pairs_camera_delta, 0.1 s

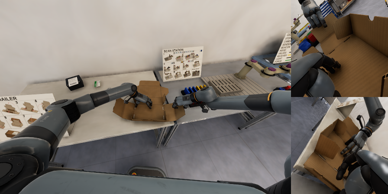R 234 76 708, -4 48 88, -99 -13 2, 17, tips 17 15 108, 25 54 109, 6 44 75, -13 40 67. L -17 77 788, 4 64 76, -100 0 5, 96, tips 16 13 121, 29 -105 124, 6 -103 124, -18 -107 121. Base. Head 4 50. Camera 666, 0 -65 -76

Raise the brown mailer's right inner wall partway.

R: position x=-1 y=-2 z=-1 rotation rx=+0.2 ry=+0.9 rz=-0.8 grip=-2 thumb thumb_x=+0 thumb_y=+3 thumb_z=+0 index index_x=+0 index_y=-1 index_z=-2 middle middle_x=+0 middle_y=+0 middle_z=+0 ring ring_x=+0 ring_y=+0 ring_z=+0 | L: position x=-1 y=+10 z=+8 rotation rx=-0.8 ry=-0.5 rz=+0.5 grip=-1 thumb thumb_x=+1 thumb_y=-2 thumb_z=+1 index index_x=+0 index_y=+0 index_z=+0 middle middle_x=+0 middle_y=-4 middle_z=+0 ring ring_x=+0 ring_y=+0 ring_z=+0 | base forward=+0 left=+0 turn_left=+0.0
